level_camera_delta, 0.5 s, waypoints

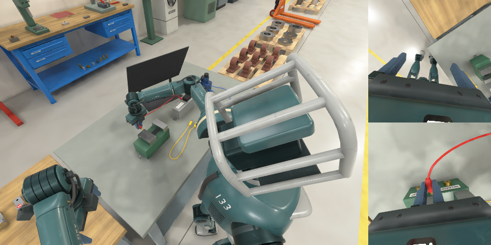R -267 785 679, -6 100 5, 58 -1 81, 14. L -261 540 139, 0 100 0, -12 0 99, 110. Base. Camera 1777, 0 74 67, 100 1 0

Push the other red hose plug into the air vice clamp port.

R500499501499500499486 L501500500500500500500 B511512500
